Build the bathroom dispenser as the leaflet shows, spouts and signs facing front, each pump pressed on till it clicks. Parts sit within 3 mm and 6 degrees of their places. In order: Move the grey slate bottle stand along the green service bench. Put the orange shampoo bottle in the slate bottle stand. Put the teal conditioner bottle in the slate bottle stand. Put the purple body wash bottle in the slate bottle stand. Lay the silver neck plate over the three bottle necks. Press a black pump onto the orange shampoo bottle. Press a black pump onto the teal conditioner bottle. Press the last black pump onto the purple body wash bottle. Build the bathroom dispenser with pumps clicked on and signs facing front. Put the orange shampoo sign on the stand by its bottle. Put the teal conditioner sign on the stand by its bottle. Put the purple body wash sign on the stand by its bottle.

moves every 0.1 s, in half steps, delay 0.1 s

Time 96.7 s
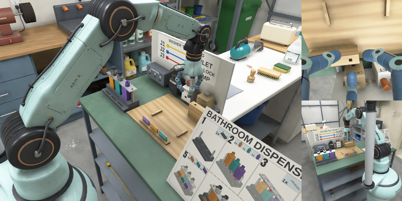C535 R540628441499600500502500600040t500472646i524514647m476514647e474540391

R588514448
R585512451
R578510455
R558508465
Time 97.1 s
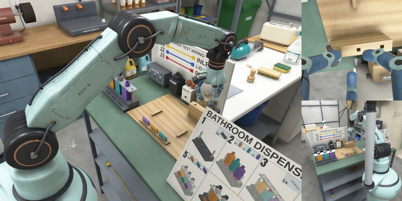C535 R562630428499600500502500600040t500472646i524514647m476514647e486549388

R539506476
R519504488
R505502497
hold
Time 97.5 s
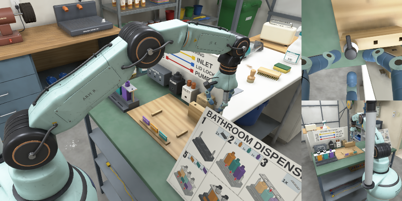C535 R569632423500600500502500600040t500472646i524514647m476514647e492556386

hold
R500516500
R502532499499502498500
R502536499
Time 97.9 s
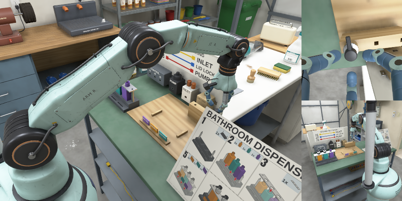C535 R569633423500600500502500600040t500472646i524514647m476514647e492556386

R500530500
R498516501
hold
R500500500
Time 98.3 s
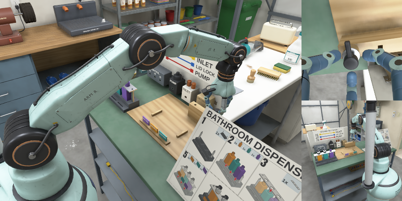C535 R569639423500600500503500600040t500472646i524514647m476514647e493557387

hold
Rt500505500i495497500m505497500
Rt500511500i490494500m511494500
Rt500511500i490494500
Rt500504499i494497498m506497498
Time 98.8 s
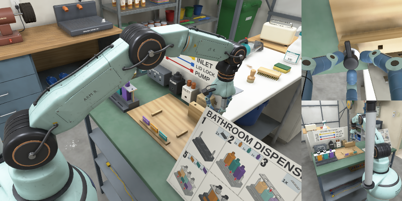C535 R569639423501600500503500600025t500480646i518510647m482510647e493557387

Rt500512494i483490490m516491490
R500500500t500520489i474484482m524486483
R500496500t500517491i478486486m520489487
R500478500t500518490i477485484m521488486
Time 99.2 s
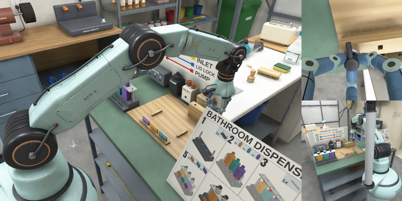C535 R569639423500600500503500600017t500482645i515509646m487507645e493557387

R500456500
R500436500t500519490
R500426500i476484483
R502434499
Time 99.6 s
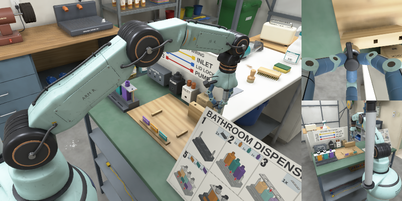C535 R569628423501600500503500600017t500482645i515509646m487507645e492555386

R502452499t500520489i474483481m523487484
R500474500i476483482m522488485
Rt500519490i476484483m521488486
hold
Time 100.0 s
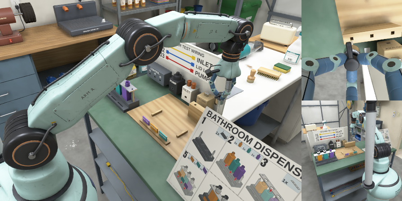C535 R569619423501600500503500600017t500482645i515509646m487507645e491553385

hold
R479496512
R452490526
R429484537i477483483
R414482542
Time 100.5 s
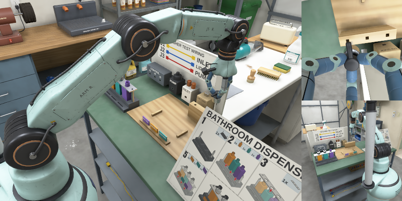C535 R566619425500600500503500600017t500482645i515509646m487507645e487549386

R409482547t500522487i474481479m524487483
R409480547502498499500t500525485i470480476m527485480
R408480548t500527483i468478472m529483477
R406480549
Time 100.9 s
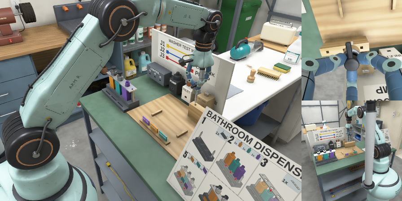C535 R545615436502600500502500600017t500483645i515509646m488507644e474537388

R406482549500500500500
R408482548
R408482548500498500500
R409482547
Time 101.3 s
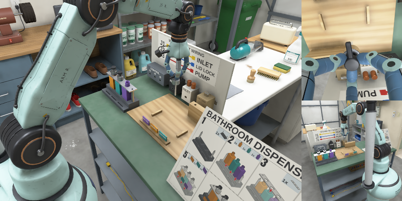C535 R524611447503600500502500600016t500483645i515509646m488507644e461530389

R408482548500498500500t500525485i470479475m526485480
R408484548t500526484i469478473m527484479
R404486550t500525485i470479475m526485481
R406486549502500499500t500520489i476482482m519488487
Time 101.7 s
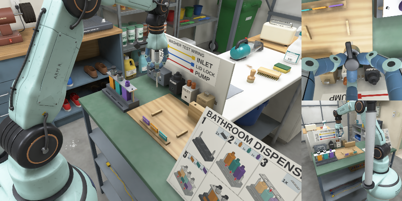C535 R506607457503600500501500600017t500483645i515509646m488507644e451526390

R408490550i475481480m520488486
R410494549i476482482m519488487
R415502544t500522487i473480479m522487485
R427508538t500520489i476482482m519488488
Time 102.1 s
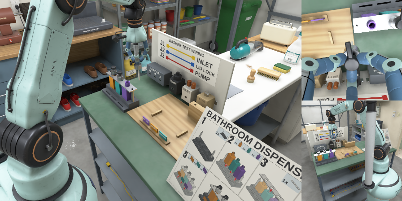C535 R483605469504600501501499600017t500482645i516508646m488507644e444525392

R451518527
R475526512
R491518504
hold
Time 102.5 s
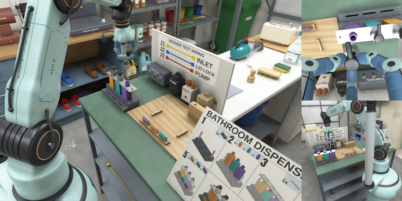C535 R472608475504600501501499600017t500482645i515509646m488507645e440526396

R500500500
hold
hold
R500504500
R500510500
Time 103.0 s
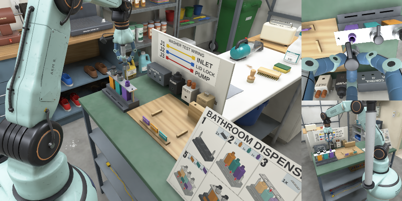C535 R471609476504600501501499600017t500482645i515509646m488507645e440526396

R500524500
R500536500
R500548500
R500554500
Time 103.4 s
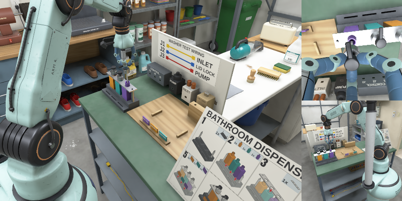C535 R471616476504600501501499600017t500482645i515509646m488507645e441527397

R500548500
R500536500i477481482m518488488
R500520500
hold
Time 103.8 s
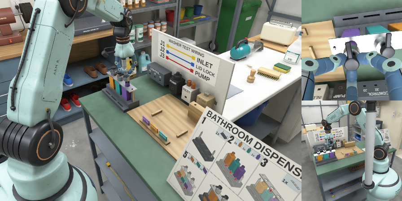C535 R471625476504600501501499600017t500482645i515508646m488507645e442529400

hold
R500504500
R500510500501502502500
R502512499
R502512499
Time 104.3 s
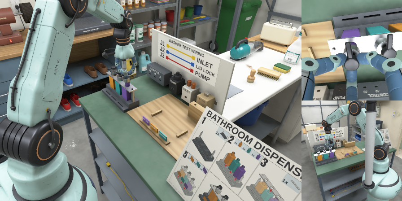C535 R471626476503600501501499600017t500482645i516508646m488507645e442529400

R500516500
R500520500
R500524500
R499526498m517489489
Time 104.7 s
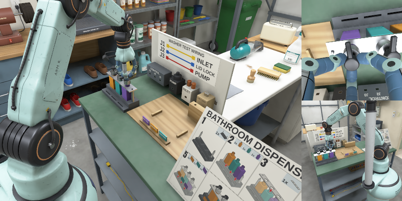C535 R472630476503600501502499600017t500482645i516508646m488507645e443530401

R499524498
R497530499t501524486i473479478m521487486
R498530501t500525485i468482475m529483476
R497526499t500527483i466480472m532481472
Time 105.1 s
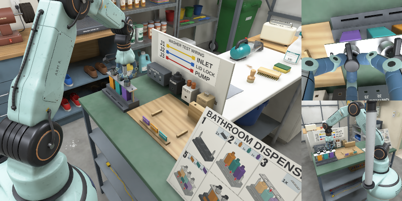C535 R472632476503600502502498600017t500483645i515509645m487508644e443531402

R497516499
R497504499
R498494501
R498488501
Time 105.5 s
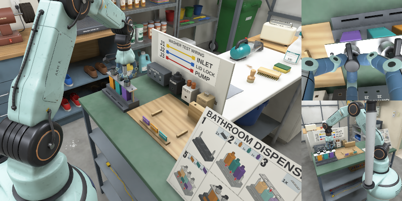C535 R472632476503600502501498600016t500483644i514510645m488508644e443531402

R500488500
Rt500523488i471482478m527484480
Rt500519490i475484482m523487484
hold
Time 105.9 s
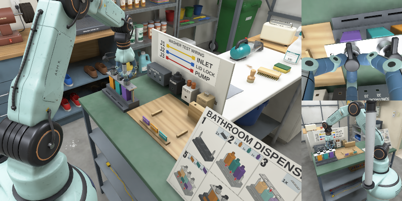C535 R471630476503600501501499600017t500483645i514509645m487507644e443530401

R500502500
R499516498502500499500
R497530499
R498534501
R497542499t500522488i472482479m527484480
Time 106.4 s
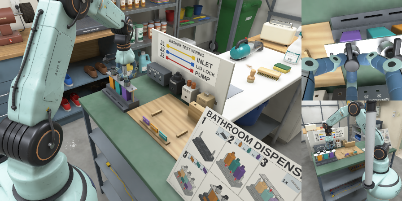C535 R472632476503600503501497600017t500483645i514510645m487508644e443530402

R497542499498498501500t500524486i469480476m530482476
R497536499t500526484i467478473m532481473
R497522499
R496506500i467478473
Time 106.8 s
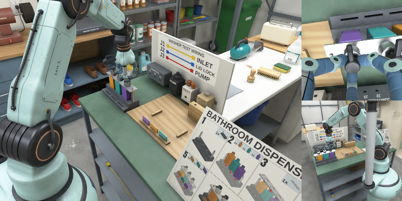C535 R472633476504600504500496600016t500484644i514511644m487508644e443531402

R497496499
R498488501
R500488500
R500492500t500522487i471481478m527484480
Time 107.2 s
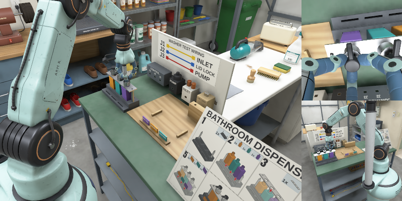C535 R471631476503600502500498600016t500484644i514510645m488508644e442530401

Rt500519491i475484483m523486485
Rt500519490
R500502500m523486484
R499518498
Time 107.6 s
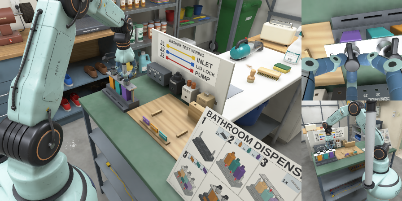C535 R471630476503600502500498600017t500483645i515510645m487508645e442530401

R499534498501498497500
R500540500
R496552497t500522488i472482480m527484480
R496552497t500524486i470480476m530482476
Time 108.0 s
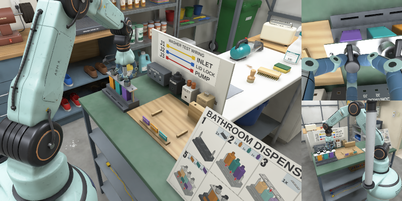C535 R472633476505600504499496600017t500484644i514511644m487508644e443530402

R497544499t500526484i467478473m533481473
R496520500i470478476m531481475
R497500499
R498486501i470479475
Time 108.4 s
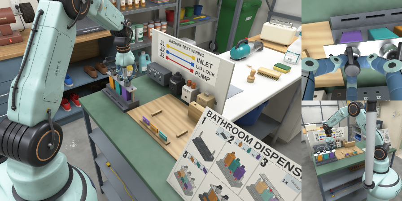C535 R472634476505600503499497600014t500485643i511511642m488507643e443531402

R500476500
R500478500
R500492500503500501500
hold
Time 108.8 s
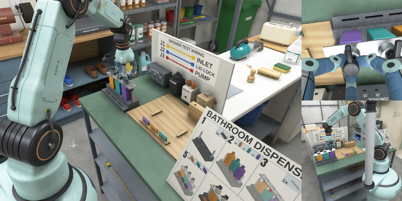C535 R471631475504600502499498600013t500483644i511509643m488506643e442530401

hold
R499500503
R500502504
R500504504
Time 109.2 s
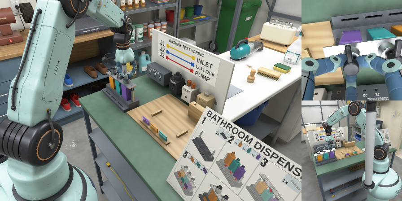C535 R471631476504600502499498600013t500483644i511509643m488506643e442530401

R501506502
R501508502
R501510502
R499508503
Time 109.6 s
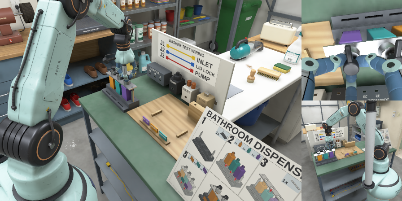C535 R472632476504600502499498600013t500483645i511509643m488506643e442530402

R499506503
hold
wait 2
R500500500502500499500t500515493i483489490m517491490
Rt500499500i499500500m501500500
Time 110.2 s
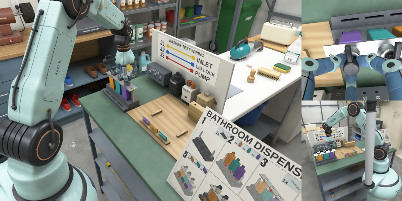C535 R471633476504600502499498600013t500483645i511509643m488506643e443531402

Rt500498500i502501500m498501500
Rt500496500i503502500m497502500
R500500500t500493500i507504501m493505501
Rt500491501i510505503m491507502
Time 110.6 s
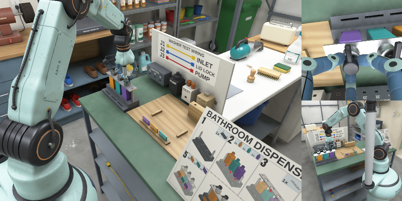C535 R472633476504600503499497600021t500479645i514510643m485507644e442531402

Rt500494501i510504503
Rt500498501i506502502
R500488500i502500501
R500466500m499501501
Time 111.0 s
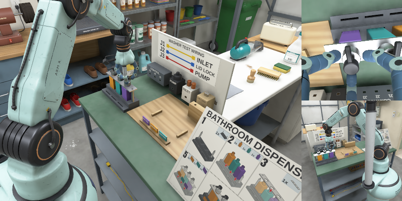C535 R472633476504600503499497600039t500472646i524514647m477513646e442531402

R504452494
R510454484500502500500
R520468468500510500500
R533488448503520501500
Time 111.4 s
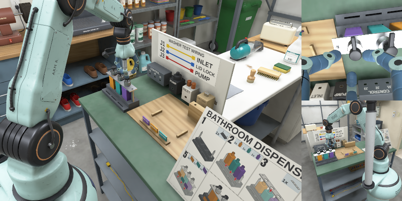C535 R473623473505600503501497600040t500472646i524514647m476514647e442528398

R539502439504528500500
R539510439502532499500
R535516445502532499500
R533518448504534500500
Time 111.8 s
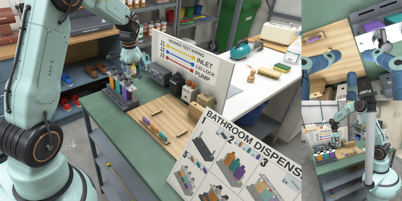C535 R481624460505600505522494597040t500472646i524514647m476514647e443523389

R531518449504534500500
R531520449502534499500
R530522452502534499500
R530522452502534499500
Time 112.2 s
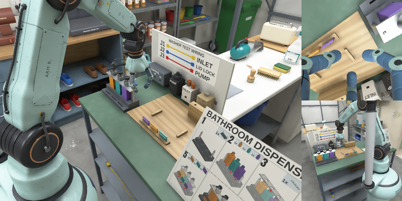C535 R488629449507600506547492588040t500472646i524514647m476514647e444521384

R531524449504534498500
R533528446504534498500
R536534442503532501500
R540542436503532501500
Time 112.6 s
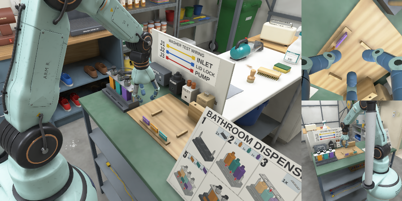C535 R495634438509599507568489573039t500472646i524514647m476514647e446520380

R542552435502526499500
R536558442501512497500
R526558458501504497500
R514552475
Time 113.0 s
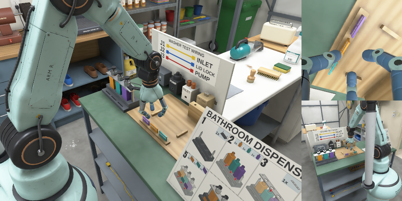C535 R504646424510599507578488561039t500472646i524514647m476514647e452521379

R505536488
R501514497
hold
hold
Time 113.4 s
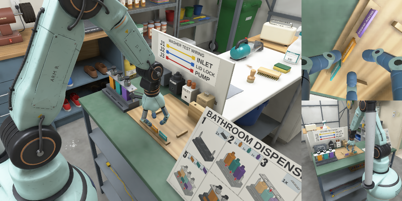C535 R505652422510599507578487561039t500472646i524514647m476514647e456524381

R499516503500502500500t500505500i495497500m505497500
R500534504
R502536504t500505500i495497500m505497500
R501528502t500505500i496498500m504498500
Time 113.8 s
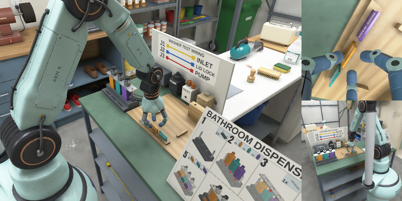C535 R505657423510599507579488560031t500477646i520512647m480512647e458526383

R500516500t500507498i491494496m509495496
Rt500502500i498499500m502499500
hold
hold
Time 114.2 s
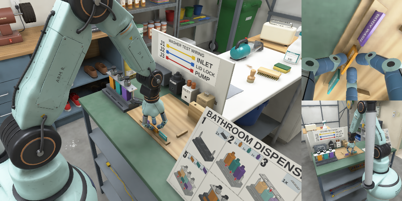C535 R505660423510599507579487560020t500482646i515509646m484509646e460528385

Rt500504500i496498500m503498500
Rt500504500m504497500
Rt500504500i495497500m504497500
Rt500504500i496497500m504498500
Rt500504500i496497500m505498500
